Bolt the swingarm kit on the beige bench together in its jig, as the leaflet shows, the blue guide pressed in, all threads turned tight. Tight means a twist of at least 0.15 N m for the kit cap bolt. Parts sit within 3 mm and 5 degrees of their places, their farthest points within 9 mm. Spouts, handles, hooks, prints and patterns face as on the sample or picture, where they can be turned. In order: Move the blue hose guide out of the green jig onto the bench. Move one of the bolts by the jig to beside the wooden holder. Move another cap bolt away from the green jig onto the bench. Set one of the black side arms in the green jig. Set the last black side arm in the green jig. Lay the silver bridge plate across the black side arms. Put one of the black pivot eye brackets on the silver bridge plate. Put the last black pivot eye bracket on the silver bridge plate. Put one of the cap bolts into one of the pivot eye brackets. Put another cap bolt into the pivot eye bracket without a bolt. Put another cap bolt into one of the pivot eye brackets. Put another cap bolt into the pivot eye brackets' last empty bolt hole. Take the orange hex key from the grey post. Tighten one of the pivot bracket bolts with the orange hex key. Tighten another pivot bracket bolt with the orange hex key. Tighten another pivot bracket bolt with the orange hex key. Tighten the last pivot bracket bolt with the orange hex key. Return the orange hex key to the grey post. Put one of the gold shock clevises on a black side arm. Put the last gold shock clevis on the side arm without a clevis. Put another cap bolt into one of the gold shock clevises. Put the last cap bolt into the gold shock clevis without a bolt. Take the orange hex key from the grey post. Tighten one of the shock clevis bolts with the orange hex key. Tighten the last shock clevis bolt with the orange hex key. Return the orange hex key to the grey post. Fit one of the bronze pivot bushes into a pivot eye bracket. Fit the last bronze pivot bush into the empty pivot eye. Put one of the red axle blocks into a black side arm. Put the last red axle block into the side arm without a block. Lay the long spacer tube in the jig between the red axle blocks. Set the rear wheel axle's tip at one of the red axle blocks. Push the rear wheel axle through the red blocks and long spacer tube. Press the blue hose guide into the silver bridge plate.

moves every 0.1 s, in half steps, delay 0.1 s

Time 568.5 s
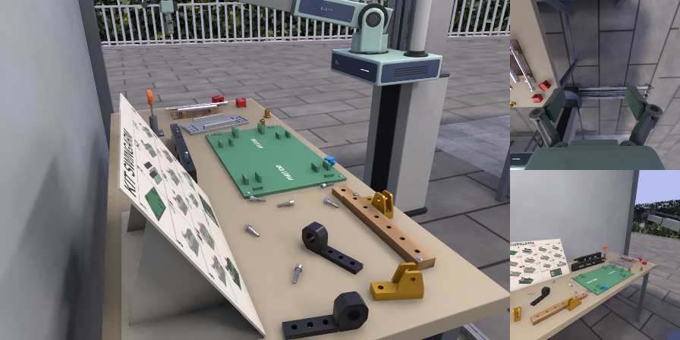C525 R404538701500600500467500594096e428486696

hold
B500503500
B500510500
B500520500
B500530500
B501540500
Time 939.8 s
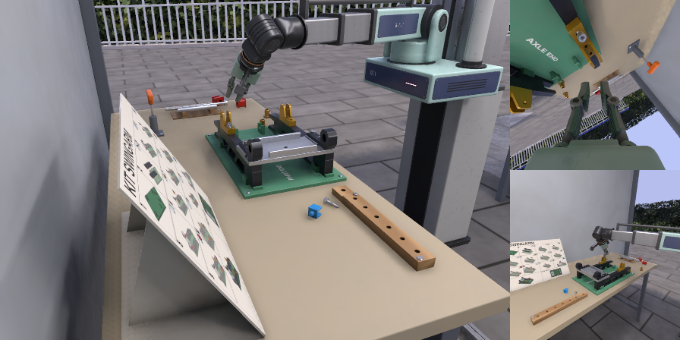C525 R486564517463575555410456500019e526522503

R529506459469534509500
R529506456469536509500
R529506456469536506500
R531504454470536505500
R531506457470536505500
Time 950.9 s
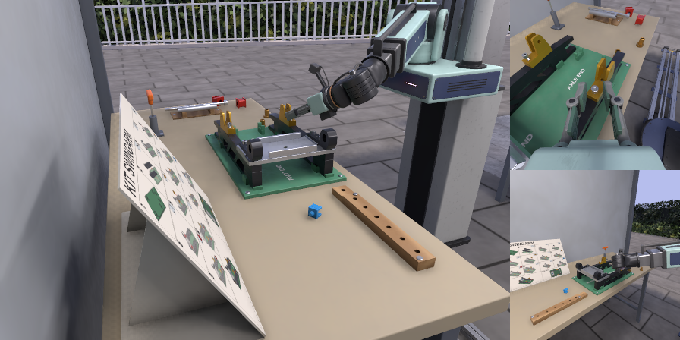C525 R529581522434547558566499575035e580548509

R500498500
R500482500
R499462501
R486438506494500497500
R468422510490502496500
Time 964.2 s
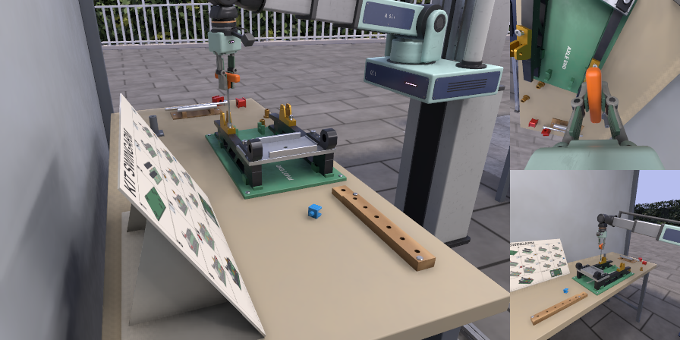C525 R482554509500600501423501436016e503501520

R503502500499630501500
R501500499500630500500
R501500499499630499500
R501502499499630499500
R501502499500630500500
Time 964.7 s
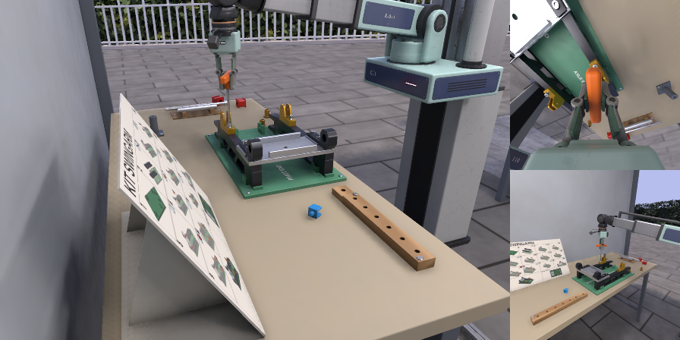C525 R482554509500600501404500528016e503501520

R501502499500624500500
R500504500499598499500
R500504500499566499500
R500504500499534499500
hold
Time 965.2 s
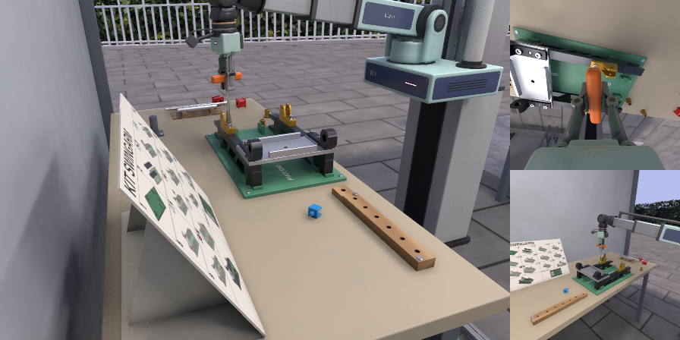C525 R482555509501600500448500586016e503502521

hold
hold
R501502499500540500500
R501504499500580500500
R500504497500612500500
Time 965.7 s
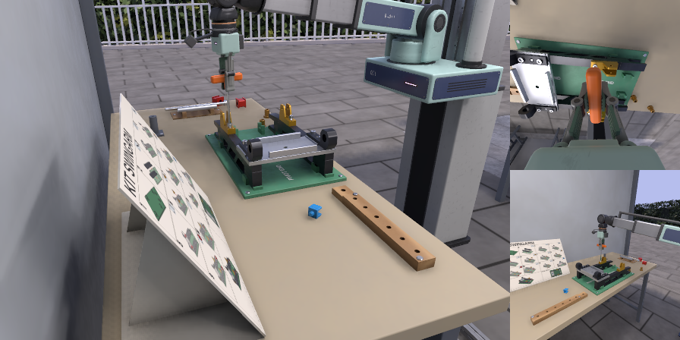C525 R482555509501600500461500592016e503502521

R499504499499620499500
R499502499499622499500
R499502499499622499500
R499502499500622500500
R499502499500622500500
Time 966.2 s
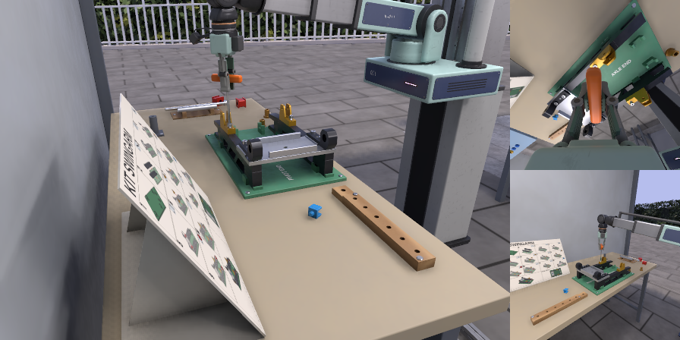C525 R482555508501600500548500588016e503502521

R500502500499622501500
R500502500499622501500
R500502500499622501500
R499502499499622499500
R499502499499624499500
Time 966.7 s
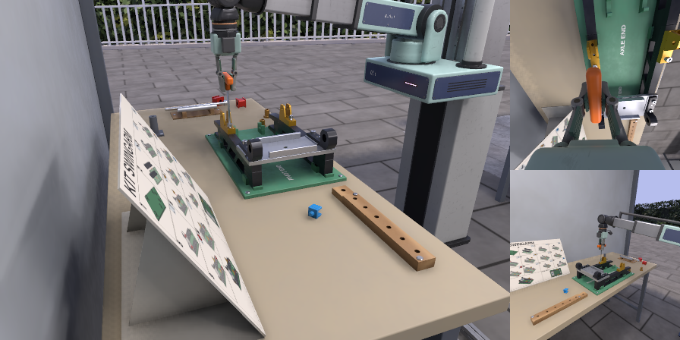C525 R482555508499600499599501516016e504502521

R499502499499624499500
R499502499500622500500
R500502500500616500500
R500502500499582499500
hold
